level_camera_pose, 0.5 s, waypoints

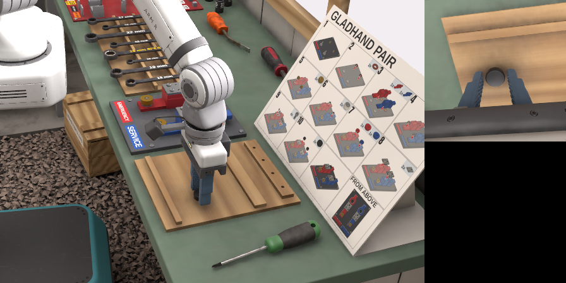R 20 746 918, 0 100 0, -34 0 94, 34. Base. Camera 775, 3 57 82, 100 -5 0
R505686480500600500466500594034 B500500500

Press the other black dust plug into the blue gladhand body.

R505686480501600500466500594009
